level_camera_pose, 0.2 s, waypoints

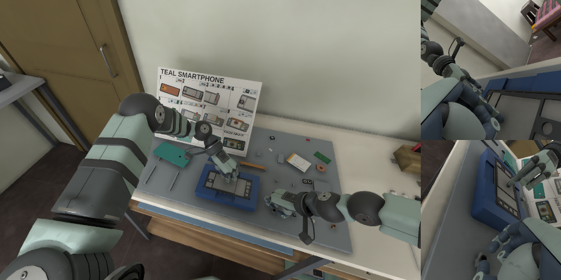R 213 615 245, 0 100 1, -70 -1 72, 6, tips 14 26 91, 15 53 92, 5 37 62, -9 34 56. L 63 591 340, 21 96 -20, -65 29 71, 0, tips 18 -37 67, 14 -40 105, 5 -36 62, -8 -33 56. Base. Head 22 48. Camera 643, 0 74 67, 100 0 0
R553654311500600501430499572006t500500500i500500500m500500500r500500500 L516648335521596480435529571000t500500500i500500500m500500500r500500500 B500500500 E500500

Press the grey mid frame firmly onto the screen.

R554653312500600501431500573006t500499500r500499500 L516648336521596480436529571000i500498501
